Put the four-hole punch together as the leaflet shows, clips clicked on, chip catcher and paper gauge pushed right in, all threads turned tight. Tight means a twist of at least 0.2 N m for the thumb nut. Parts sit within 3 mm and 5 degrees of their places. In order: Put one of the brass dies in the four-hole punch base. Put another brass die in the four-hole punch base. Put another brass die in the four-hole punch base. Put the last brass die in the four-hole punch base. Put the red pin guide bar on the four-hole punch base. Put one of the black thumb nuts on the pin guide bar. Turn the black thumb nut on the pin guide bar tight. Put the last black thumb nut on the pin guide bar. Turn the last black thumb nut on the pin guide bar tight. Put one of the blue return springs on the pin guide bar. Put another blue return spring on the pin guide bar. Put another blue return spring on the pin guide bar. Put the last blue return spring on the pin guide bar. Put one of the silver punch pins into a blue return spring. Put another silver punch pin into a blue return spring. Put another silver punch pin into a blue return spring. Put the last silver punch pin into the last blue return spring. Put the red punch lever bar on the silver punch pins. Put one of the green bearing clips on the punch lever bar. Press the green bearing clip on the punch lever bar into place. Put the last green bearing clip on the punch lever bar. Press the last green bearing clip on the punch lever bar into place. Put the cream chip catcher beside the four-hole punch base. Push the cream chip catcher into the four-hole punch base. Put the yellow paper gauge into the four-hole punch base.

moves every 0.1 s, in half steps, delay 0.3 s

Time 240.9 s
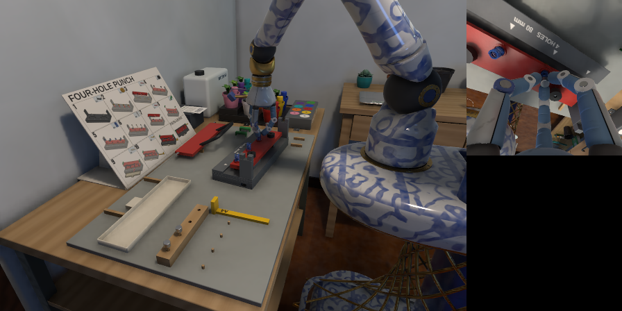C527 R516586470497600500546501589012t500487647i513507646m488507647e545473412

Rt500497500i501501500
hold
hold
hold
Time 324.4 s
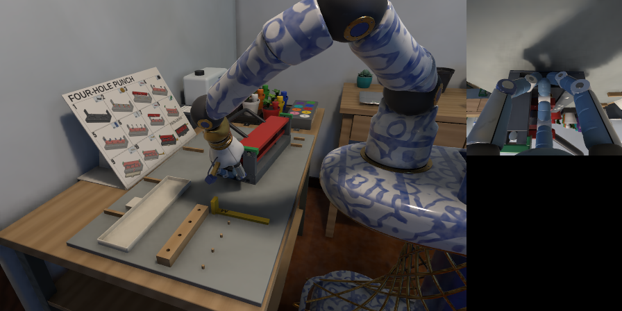C527 R496601429522587545442475577004t500487648i511506648m504498640e539498369

R498436492i502498500m460525508e525472496
R501414498i506501503m480513503
R500402500i505501503m496502500
R502398505m501499500
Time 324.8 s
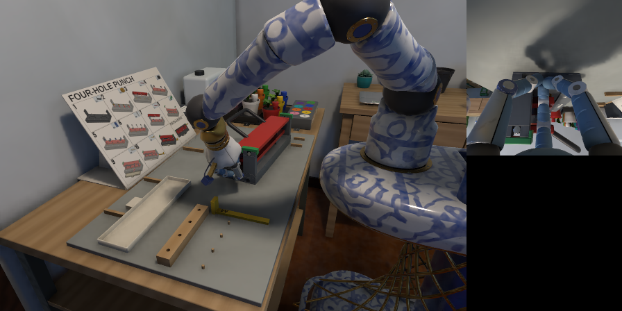C527 R494598426523586545442475578007t500490647i501504643m482509651e540497368

R501400503i502500501m504497499
R500400500m515491496
R500404500m517490495
R500412500m515491495e525474512
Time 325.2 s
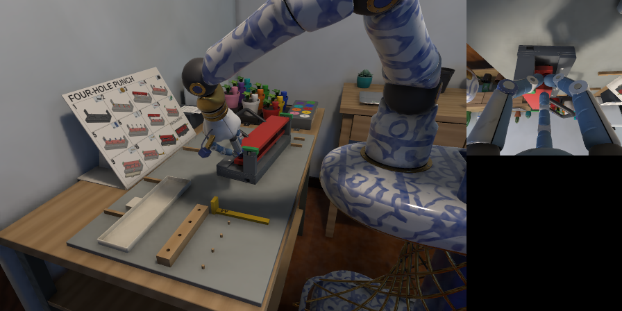C527 R494576426522587545442475578020t500490647i507505646m469518654e549485370

R500426500m511494496e520482509
R500456500m507496497e511490504
R500482500
hold
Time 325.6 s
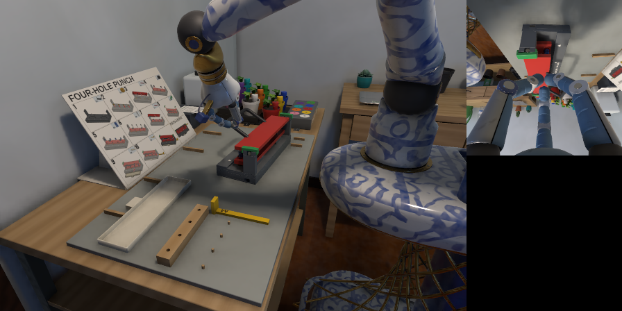C527 R494559426522587544442475578008t500491647i508504647m485509649e554480373

R500500500
B500501500
B500506500
B500516501
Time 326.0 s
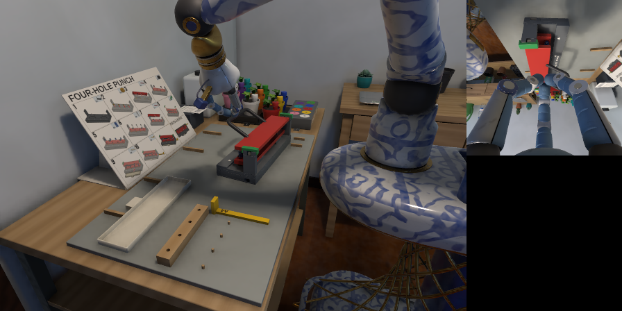C527 R494554425523586545442475578003t500491647i508504647m492505647e555479373

B501528501
B501536502
B501539502
B501538502
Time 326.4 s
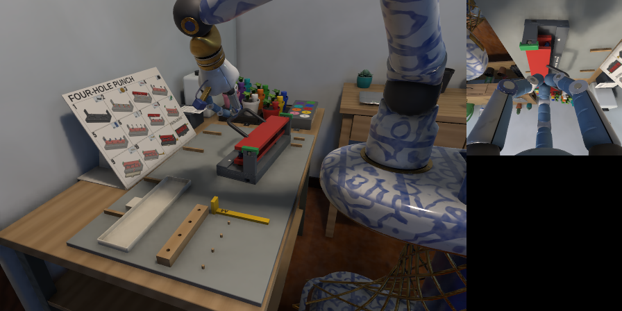C527 R493554422523587545442475578003t500491647i508504647m492505646e553479368

B501533501
B501524501
B501512500
hold
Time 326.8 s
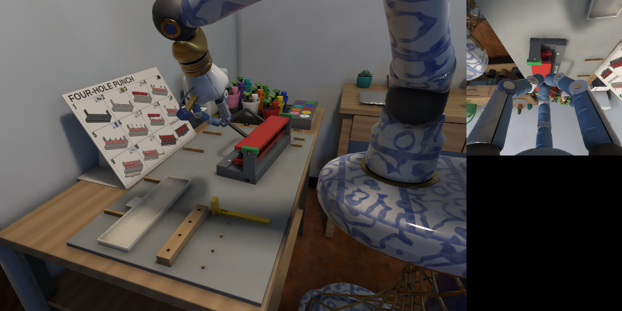C527 R487554408523586545442475577003t500491647i508504647m492505646e548479356

hold
hold
hold
hold
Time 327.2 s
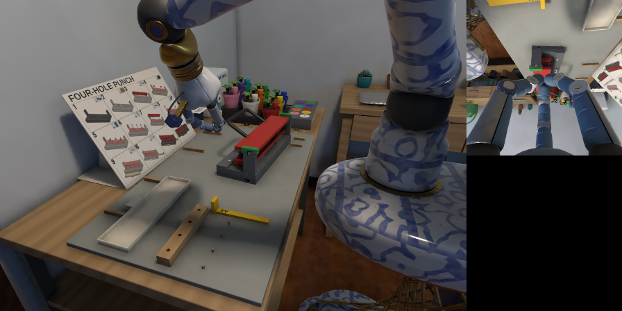C527 R484554402523586545442475577003t500491647i508504647m492505646e546479350

R479518500496510507500t500499500i501501500m499500500
R456536500494520515500t500493500i506504500m494503500
R440548501492526518500t500488500i511506500m489506500
R436550499491530520500t500484500i514508500m486508500
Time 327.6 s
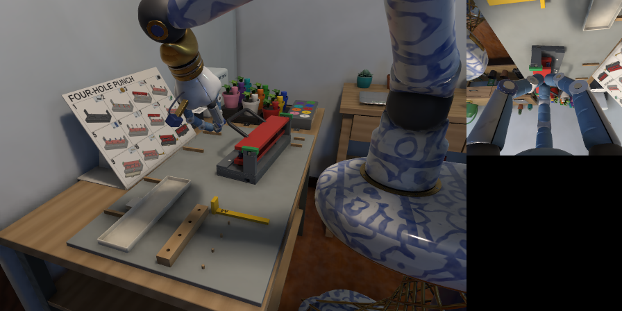C527 R485554402523586545442475577003t500491647i508504647m492505646e546479350

R434550499491532520500t500487500i512507500m488507500
R431548500491532520500
R431548500488532521500
R434546499486532520500
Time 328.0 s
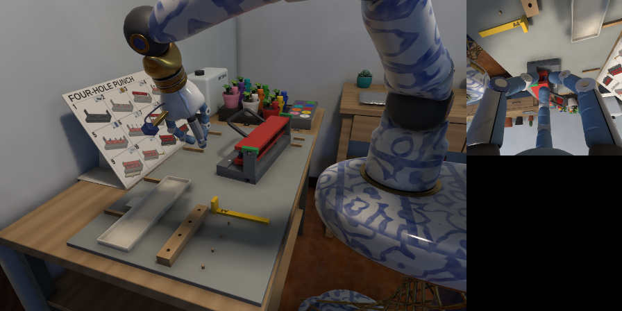C527 R474563401520591537459473587023t500479647i517510647m483509646e536486352

R432548498487532518500
R432548498488532516500
R433548501487534515500
R433550501487534515500
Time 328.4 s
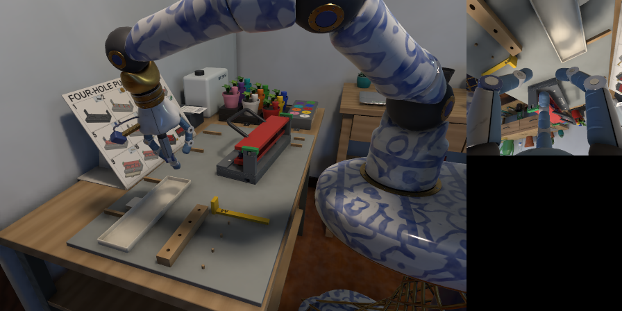C527 R459573401515596526485477596040t500472647i524514647m476514646e524495357

R431552500485534514500
R432552498486534513500
R440548501487530511500
R453540498490524510500
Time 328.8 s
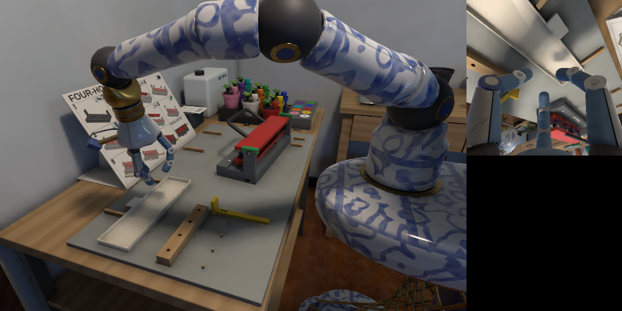C527 R443585401509599513514486598040t500472647i524514647m476514646e512508368

R470524499493514508500
hold
hold
hold
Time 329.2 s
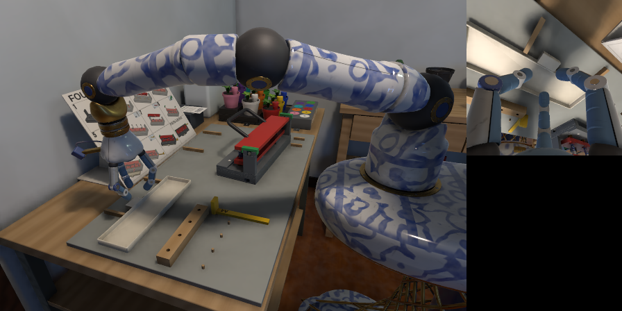C527 R433593401505600504532494594040t500472647i524514647m476514646e507517375

R498514503499502502500
R496528507499504502500
R498532508
R501528503
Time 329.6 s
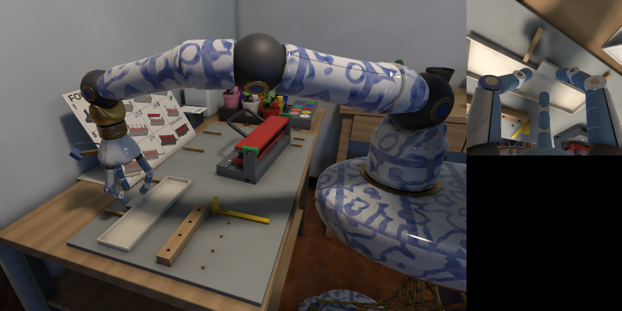C527 R431594401504600503534496594040t500472647i524514647m476514646e506518376

R500522500
R500518500
R500514500
R500510500
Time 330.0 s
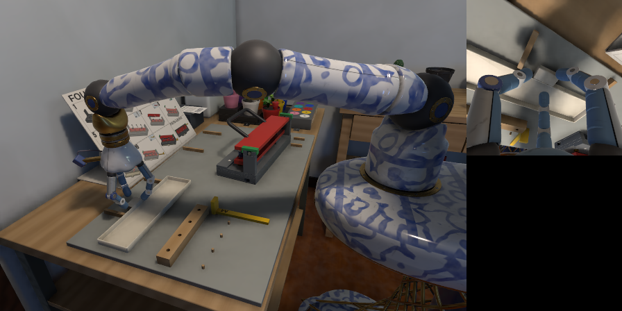C527 R431600402503600502536497593040t500472647i524514647m476514646e505521377

R500506500
R500502500e499508493
Re499506493
hold
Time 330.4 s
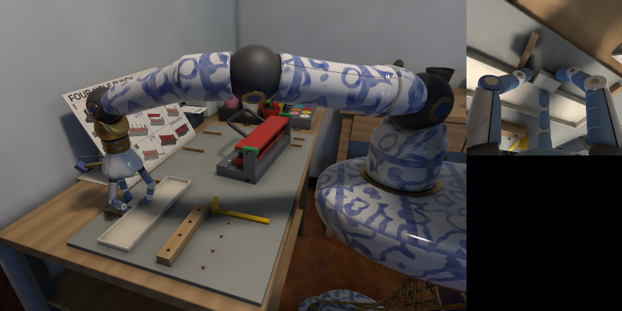C527 R431603402503600502536497593040t500472647i524514647m476514646e505523377

Rt500503500i498499500m501499501
Rt500505500i496498500m503498501
hold
Rt500505500i496497500m504498500
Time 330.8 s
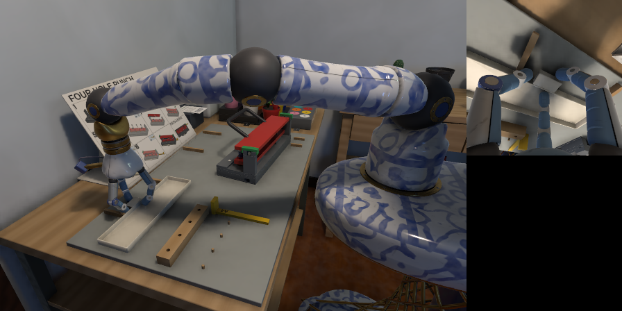C527 R431604402503600502536497593040t500472647i524514647m476514646e505524376

Rt500505500i496497500m505497500
Rt500502500i499500500m505497500
Rt500499500m505497500
Rm505497500
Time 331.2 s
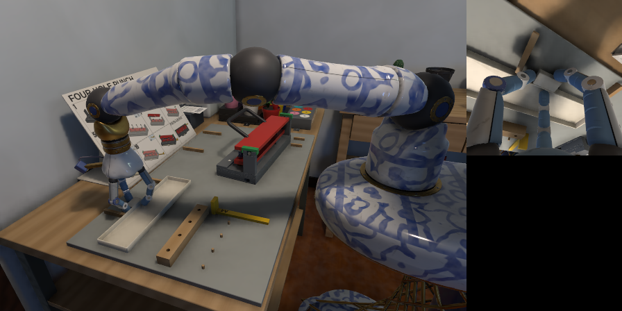C527 R431603402503600502536497593033t500477647i521512647m478513647e505524376

Rt500502499i497499499m501499499
Rt500509497i489494496m509495496
Rt500516494i481489491m517491491
Rt500518491i477487487m522488487
R500498500t500517492
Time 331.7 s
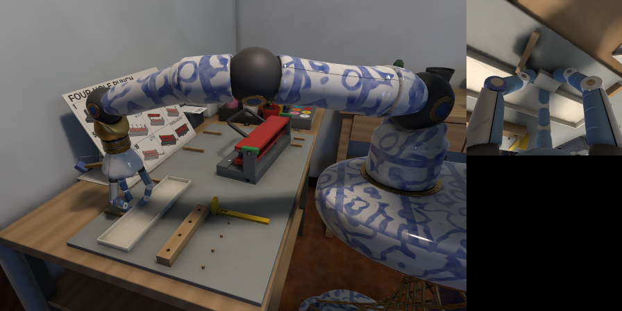C527 R431603402503600502536497593029t500478647i521512647m482510647e505524376

R502482501
R501460503i479489488
R507438513
R513424526500502500500
R524420543
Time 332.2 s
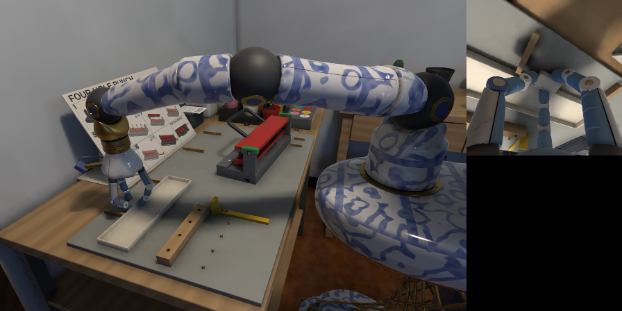C527 R431601402503600502536497593024t500481646i519510646m483509646e505522376

R533420560499502497500
R540426575499502497500
R543434582499504497500
R545444583i478490488
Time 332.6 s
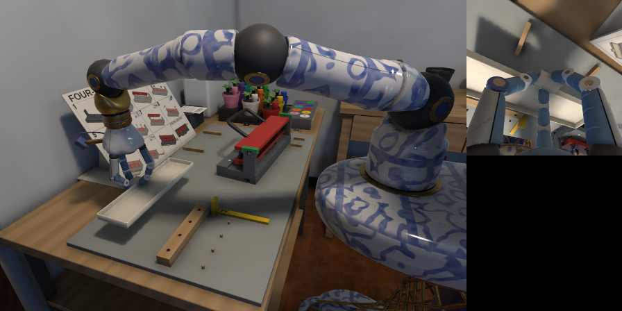C527 R434588407502600502537497593023t500481646i518510646m483509646e508513377

R546450586501504498500e514470528
R548456589e512474532
R550460590501502498500e511476538
R551464593499504497500m522490488e512480544
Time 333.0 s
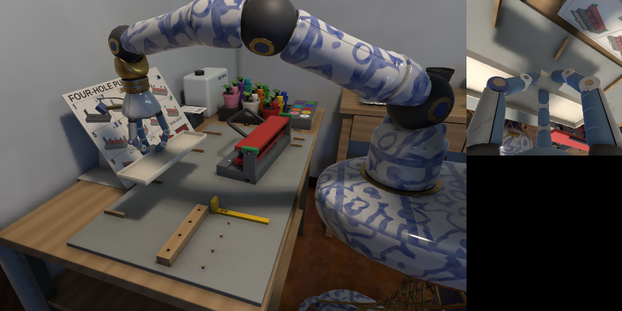C527 R444573425503600502539497592023t500482646i518510646m483509646e512501385

R552466596e510484547
R550472595e509488549
R552476596500504500500
R552482596
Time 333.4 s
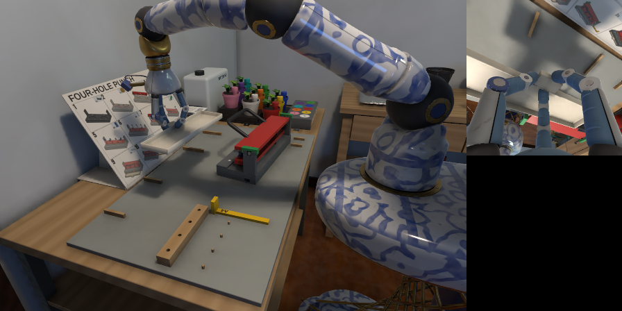C527 R453566442504600502541497591023t500482646i518511646m482509646e514497391

R552488599501504498500i478490488m523491487
R551498598501504498500
R550512595501504498500
R541542574
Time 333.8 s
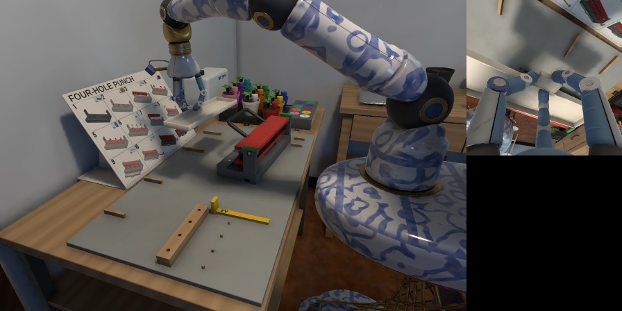C527 R464561462504600501543497590023t500482646i518511646m482509646e517495402

R529574551501502498500e489534528
R514596524e481540510
R505604507e478540502
R501602498e479538497
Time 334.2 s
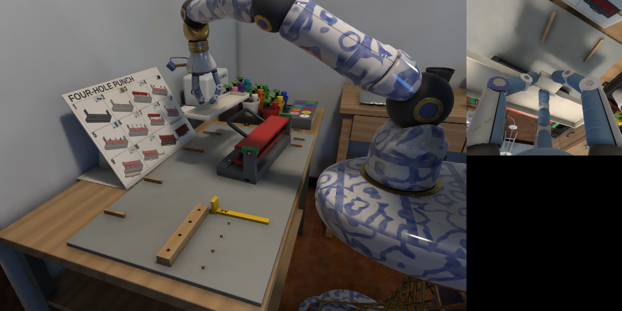C527 R474564481505600501545497589023t500482646i518511646m483509646e518498414

R501592498
R500574500
R500554500
R501530498
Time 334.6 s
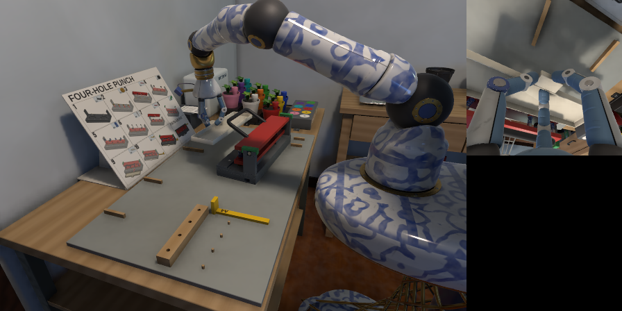C527 R476587484506600501546496589023t500482646i518511646m483509646e513508416

Rt499514493i477491488m523491487
hold
R500498500
R502500501
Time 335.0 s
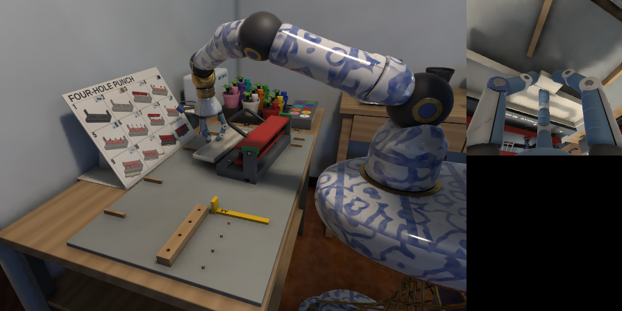C527 R476597485506600501546496589023t500482646i518511646m483509646e512511416

R502512501498496492500m523492488
R503524502494494485500
R503526502495496488500
R504520500t499513494m524492487
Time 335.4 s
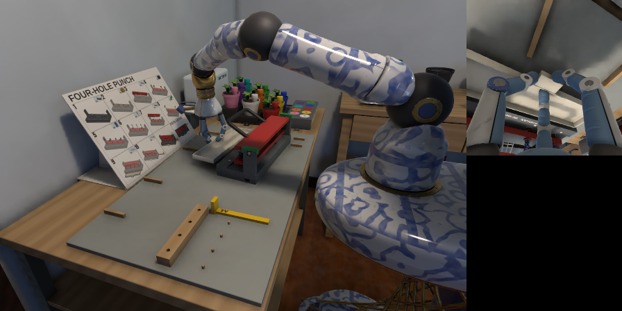C527 R476598484506600501546496589023t500482646i518511646m483510646e512511416

R505512498
R503510499
R503506499
R504504498
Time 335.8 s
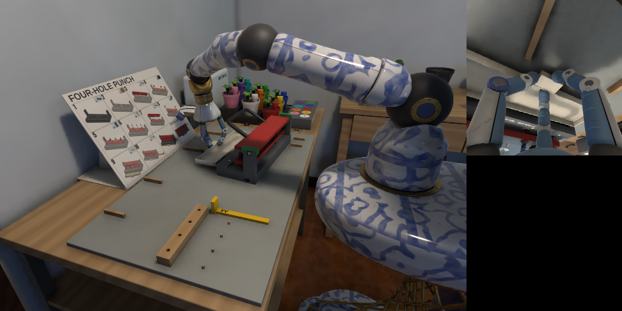C527 R477602485513599499543496590023t500483645i518512646m482510646e511517419

R506502497
hold
R504502498
hold
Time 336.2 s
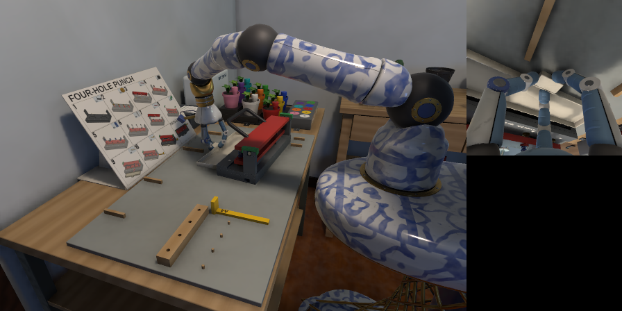C527 R478604484512599499543495590023t500483645i518512646m483510646e511517419

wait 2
R501502498500498500500
R502502497
R505502496t499512494m523493487
R507502495498500499500
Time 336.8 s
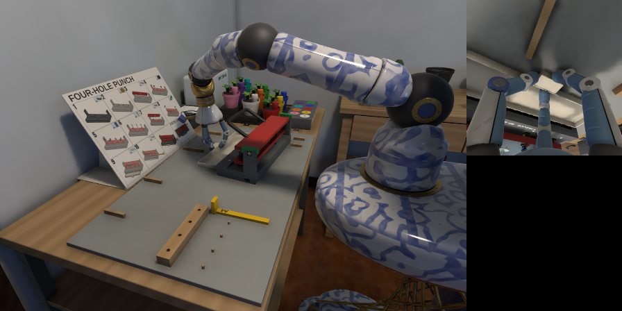C527 R478604484512599499543495590023t500483645i518511646m483510646e511516418

R507502492
R506502490
R504502489
R505502491
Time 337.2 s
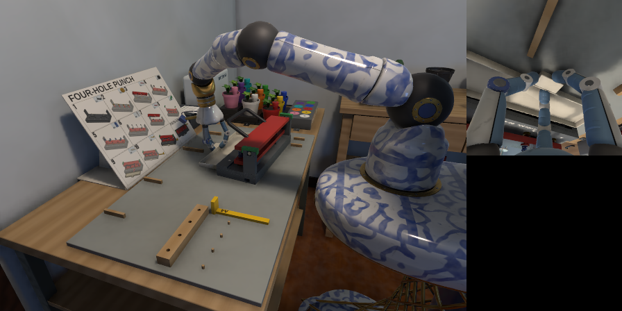C527 R479604483512599499542495591023t500483645i518511646m483511646e511516417

R508502493t499511495i476491488m523492488
R512502495499502497500
R513502498501504498500
R512502500500504500500
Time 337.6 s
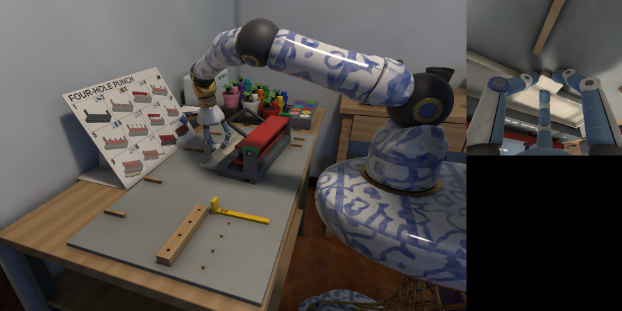C527 R480604482512599499542495591023t500483645i518511646m483511646e511514416

hold
R504502500498502499500
hold
hold
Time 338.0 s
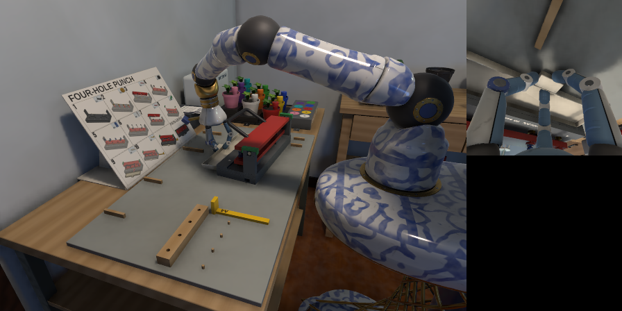C527 R482604481513599500544495590023t500483646i518511646m483510646e511513415

R506500497500500500500
R510498494502502501500
R513496493
R510496494501502503500t499511495i476492487m524492487
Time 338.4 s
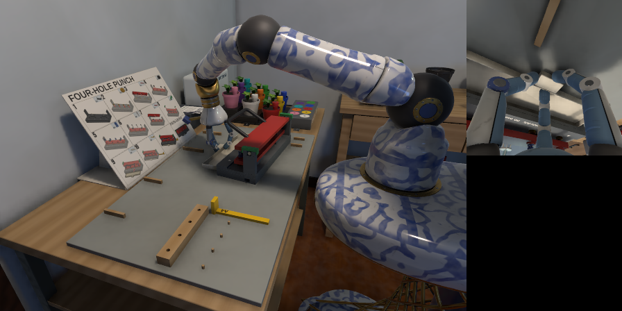C527 R483604481513599499544495589023t500483646i518511646m483510646e511513415

R506496497
hold
Rt499510495
hold
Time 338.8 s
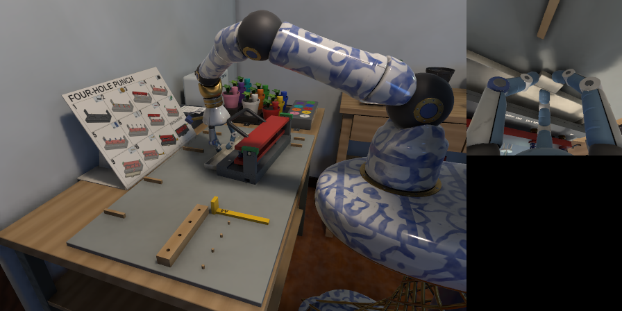C527 R485604480511599500545495589023t500483646i518512646m483511646e511510413

R500500500t499508496i482493491m518493491
Rt500503499i493498498m507498498
Rt500499500i500501500m499500500
Rt500499500i501501500m499501500
Rt500498500i501501500m499501500
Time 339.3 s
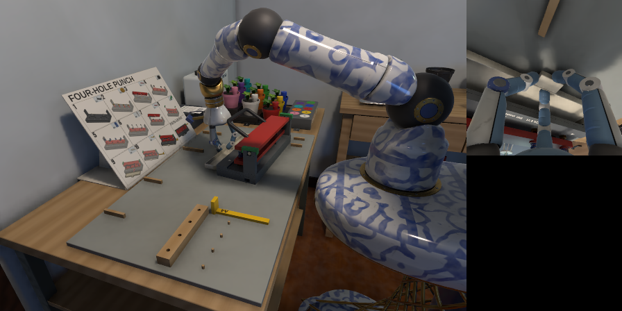C527 R485604480511599500546495589024t500482646i518512646m483511646e511510413

Rt500498500i501501500m499501500
Rt500497500i502501500m498502500
Ri502501499m498501499
Rt500498500
Rt500497500i500499500m499500500
hold
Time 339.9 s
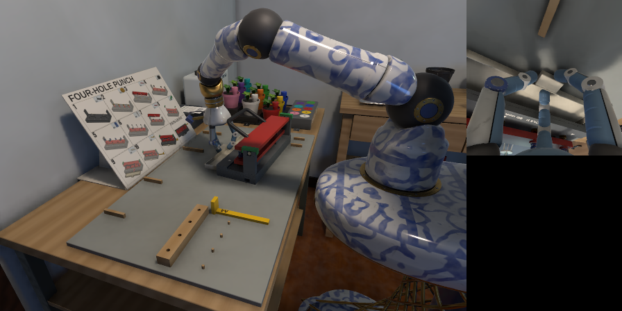C527 R485603480511599500546495589031t500479646i522514647m479513647e511510413

Rt500497501
R500498500m499500500
R500492500
R500486500
R500480500i501500500
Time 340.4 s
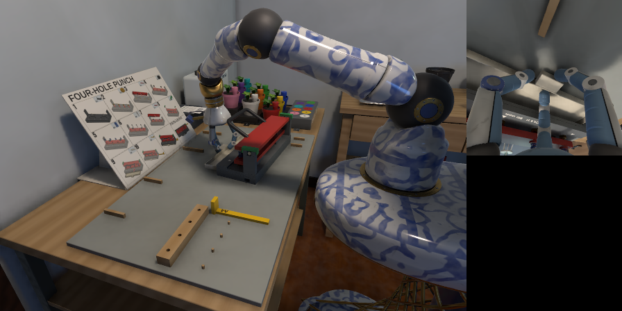C527 R485603480511599500546495589035t500474647i522513647m478513646e511510413

R500480500
R500486500
hold
hold
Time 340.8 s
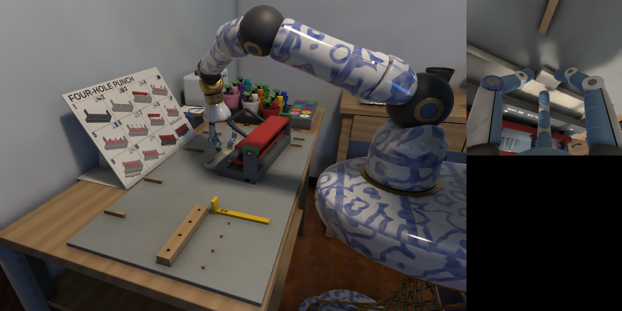C527 R485600480511599500546495589036t500474647i522513647m477513646e512508412

hold
R489500515497500505500t500506500i496498500m504498500e500512516
R478502527494502510500
R471508527t500506500i496498500
R470512520t500506500i495497500m504498500
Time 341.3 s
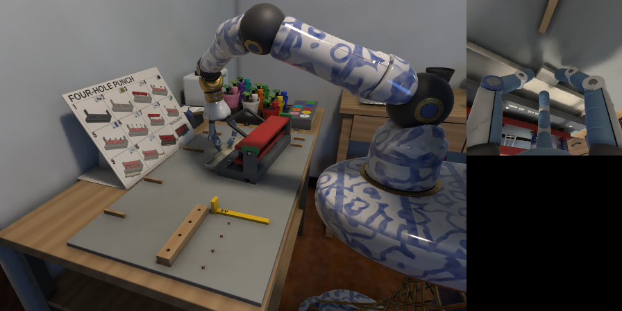C527 R485599480511599500546496589036t500474647i523513647m477513646e512508413

R477516512t500506500m504498500
R489518507t500506500i495497500m504498500
R497514501499500497500t500506500i495497500m504498500
R505508496495500493500t500505500i495497500m503498501
